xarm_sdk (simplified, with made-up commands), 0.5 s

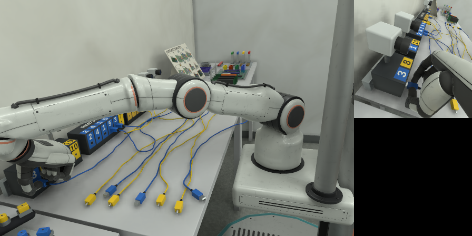R 668 408 30, 32 -2 -95, -5 -100 0, 1, tips 24 51 154, 27 82 156, 9 64 89, -14 61 79, -31 59 72. Base. Camera 86 826 429, 35 -87 -36, -94 -34 -8
arm.set_servo_cartesian([668.3, 407.7, 29.9, -180.0, -18.9, -3.0])
arm.set_gripper_position(4)
arm.move_thumb(24.2, 51.1, 154.2)
arm.move_index(26.7, 82.3, 156.5)
arm.move_middle(9.0, 63.9, 89.3)
arm.move_ring(-14.3, 60.9, 79.5)
arm.move_little(-31.1, 59.2, 72.3)
base.move(0.0, 0.0, 0.0)

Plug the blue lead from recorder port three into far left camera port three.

arm.set_servo_cartesian([679.9, 407.2, 29.9, -180.0, -19.0, -3.0])
arm.set_gripper_position(0)
arm.move_thumb(25.6, 62.2, 149.2)
arm.move_index(28.5, 69.6, 149.5)
arm.move_middle(9.0, 64.0, 89.3)
arm.move_ring(-14.8, 60.6, 79.4)
arm.move_little(-30.5, 58.9, 73.0)
base.move(0.1, 0.0, 0.0)
